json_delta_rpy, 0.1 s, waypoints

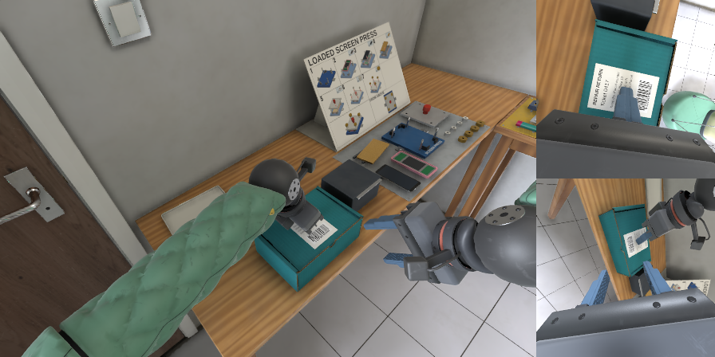R 649 -35 191, 69 14 -71, 69 13 71, 60. L 819 5 92, 11 -41 -90, -98 -19 -3, 0. Base. Camera 462 251 639, 67 -30 -68, -48 -87 -9

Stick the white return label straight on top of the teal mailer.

{"right": {"position": {"x": 0.0, "y": -0.2, "z": -0.1}, "rotation": {"roll": -0.6, "pitch": 0.3, "yaw": -0.4}}, "left": {"position": {"x": -1.3, "y": 0.0, "z": 2.9}, "rotation": {"roll": 0.1, "pitch": 0.1, "yaw": 0.0}, "grip": 0.01}, "base": {"forward": -0.2, "left": 0.0, "turn_left": 0.0}}
